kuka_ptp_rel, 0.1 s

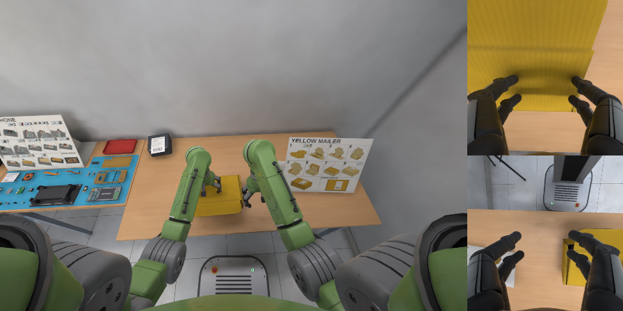R joints -21 -40 88 57 102 165 28, 356 -105 207, -20 -12 -97, -12 99 -10, 75, tips 19 -45 146, 18 45 146, -18 46 147, -18 -46 147. L joints -12 -18 48 73 47 -129 -27, 443 124 115, 0 0 -100, -9 100 0, 84, tips 19 50 147, 18 -51 146, -18 -49 147, -18 50 147. Torso joints 813. Base. Head 0 55. Camera 104 0 869, 57 0 -82, 0 -100 0

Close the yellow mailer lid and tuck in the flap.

R: PTP_REL {A1 0.00, A2 0.13, A3 -0.29, A4 0.14, A5 0.08, A6 -0.09, A7 0.08}
R: GRIP(75.3)
L: PTP_REL {A1 0.82, A2 2.59, A3 0.02, A4 -1.73, A5 1.47, A6 -1.30, A7 0.24}
L: GRIP(93.9)
